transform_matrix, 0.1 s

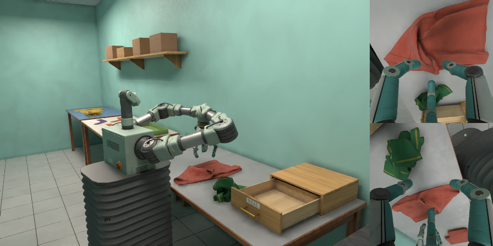R 359 -243 224, 3 5 -100, -41 91 3, 86, tips 0 -51 147, 44 25 147, -44 25 147. L 521 -54 179, 1 0 -100, 97 23 1, 52, tips 0 34 147, 29 -17 147, -29 -17 147. Base. Camera -641 -1302 691, 62 76 -20, 77 -64 -3
right matrix: -0.912 -0.410 0.034 0.359 -0.408 0.912 0.051 -0.243 -0.052 0.033 -0.998 0.224; gripper: 0.086; thumb: 0.000 -0.051 0.147; index: 0.044 0.025 0.147; middle: -0.044 0.025 0.147
left matrix: -0.233 0.972 0.008 0.521 0.972 0.233 -0.003 -0.054 -0.005 0.007 -1.000 0.179; gripper: 0.052; thumb: 0.000 0.034 0.147; index: 0.029 -0.017 0.147; middle: -0.029 -0.017 0.147
base: 0.000 0.000 0.000

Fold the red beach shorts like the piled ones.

right matrix: -0.953 -0.296 0.059 0.353 -0.290 0.953 0.090 -0.263 -0.083 0.069 -0.994 0.216; gripper: 0.072; thumb: 0.000 -0.045 0.147; index: 0.035 0.020 0.147; middle: -0.034 0.020 0.147
left matrix: -0.035 0.999 0.025 0.523 0.999 0.035 -0.011 -0.097 -0.012 0.024 -1.000 0.136; gripper: 0.051; middle: -0.029 -0.016 0.147
